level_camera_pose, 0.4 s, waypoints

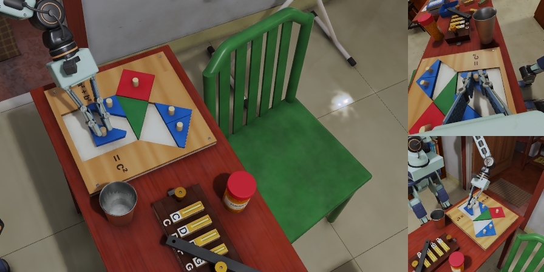R -139 998 589, 43 70 -57, -80 0 -61, 14. Camera 1057, 10 86 50, 99 -11 0
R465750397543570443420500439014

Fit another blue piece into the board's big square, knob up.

R466750397551570450430500429000
